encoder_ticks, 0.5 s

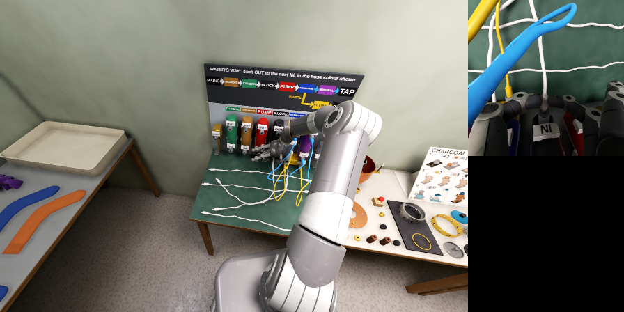R joints 37 57 25 86 -29 42 -91, 685 -176 883, 15 13 -98, 32 93 18, 7, tips 0 -18 157, 30 116 164, 0 12 160, -30 126 155. Torso joints 844. Base. Head -8 48. Camera 18 145 1712, 66 -9 -74, -14 -99 0
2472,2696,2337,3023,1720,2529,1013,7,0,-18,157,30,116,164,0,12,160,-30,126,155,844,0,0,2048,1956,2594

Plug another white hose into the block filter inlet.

2463,2710,2334,2999,1717,2539,1010,0,0,-10,153,30,117,164,0,-1,152,-30,126,156,844,0,0,2048,1956,2594
